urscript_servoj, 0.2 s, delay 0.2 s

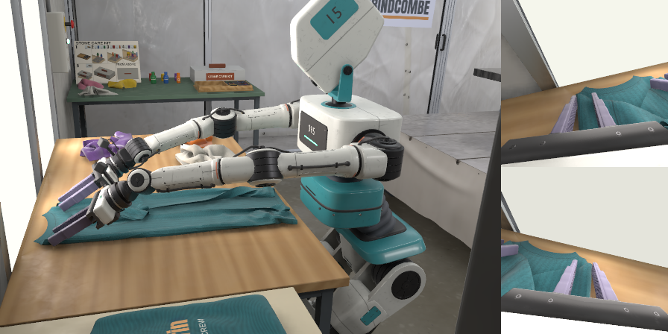R joints 88 3 -106 29 -110 28 38, 854 -107 19, 84 11 -53, 13 -99 0, 36. L joints 90 0 -120 25 -91 25 34, 854 97 20, 83 -12 -54, -13 -99 1, 37. Torso joints 193. Base. Camera 688 1273 606, -26 -91 -34, -96 26 3
servoj([1.5322, 0.0609, -1.8418, 0.5015, -1.9130, 0.4832, 0.6713]) # right
rq_move(182) # right
servoj([1.5770, -0.0040, -2.0865, 0.4293, -1.5850, 0.4323, 0.6016]) # left
rq_move(182) # left
set_torso([0.193])
set_base([0.000, 0.000, 0.0000])

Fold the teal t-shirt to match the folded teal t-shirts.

servoj([1.5155, 0.0339, -1.8253, 0.4464, -1.8731, 0.4912, 0.6010]) # right
rq_move(197) # right
servoj([1.5460, -0.0380, -2.0505, 0.3497, -1.5434, 0.4536, 0.5043]) # left
rq_move(198) # left
set_base([0.000, 0.000, -0.0003])
